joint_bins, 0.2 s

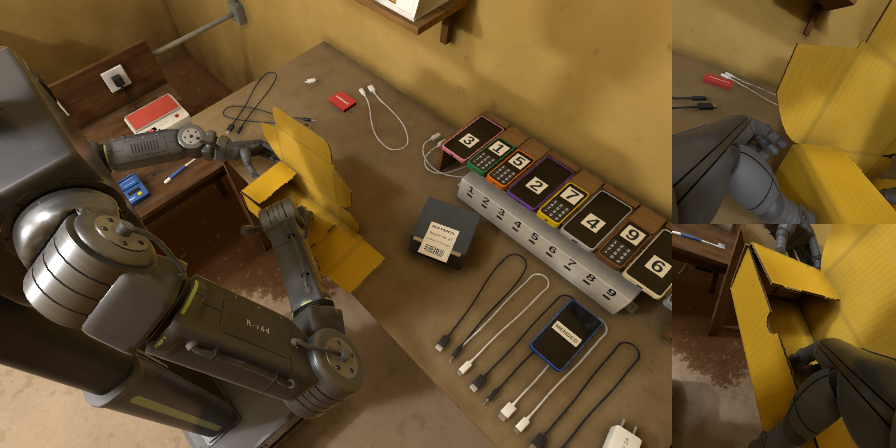R joints 28 41 -71 118 28 -60 28, 347 -57 870, -12 -7 -99, 69 71 -14, 81, tips 13 -8 103, 17 89 104, 3 96 103, -11 91 102, -23 88 86. L joints -14 30 -15 103 89 -26 5, 416 123 906, 9 -91 -41, -99 -11 1, 69, tips 11 2 104, 18 -79 106, 3 -80 105, -11 -80 102, -23 -79 90. Torso joints 850. Base. Camera 167 -533 1668, 29 46 -84, 76 -64 -9

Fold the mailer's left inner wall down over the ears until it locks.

128 128 128 128 128 128 128 230 128 128 128 128 128 128 128 128 128 128 128 128 128 128 128 124 125 130 131 110 133 143 213 129 128 128 128 128 128 128 128 128 128 128 128 128 128 128 128 128 128 128
